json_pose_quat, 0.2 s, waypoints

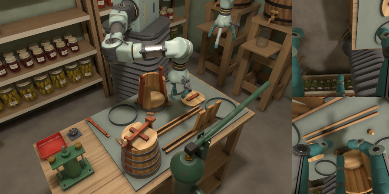R 482 -462 206, 0 -1 -100, -98 -21 1, 34, tips 0 -25 146, 21 12 146, -21 13 146. L 544 27 276, 0 0 -100, 0 -100 0, 142, tips 0 82 147, 71 -41 147, -71 -41 147. Base. Camera 742 -1198 856, -38 66 -65, 88 47 -4
{"right": {"position": [0.482, -0.462, 0.206], "rotation": [0.006, 0.779, -0.627, 0.003], "gripper": 0.034, "thumb": [0.000, -0.025, 0.146], "index": [0.021, 0.012, 0.146], "middle": [-0.021, 0.013, 0.146]}, "left": {"position": [0.544, 0.027, 0.276], "rotation": [0.000, -1.000, -0.001, 0.001], "gripper": 0.142, "thumb": [0.000, 0.082, 0.147], "index": [0.071, -0.041, 0.147], "middle": [-0.071, -0.041, 0.147]}, "base": [0.000, 0.000, 0.000]}

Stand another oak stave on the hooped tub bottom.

{"right": {"position": [0.540, -0.470, 0.201], "rotation": [0.002, 0.640, -0.768, 0.009], "thumb": [0.000, -0.026, 0.147], "index": [0.020, 0.012, 0.146]}, "left": {"position": [0.544, 0.026, 0.277], "rotation": [0.000, -1.000, -0.001, 0.000]}, "base": [0.000, 0.000, 0.001]}
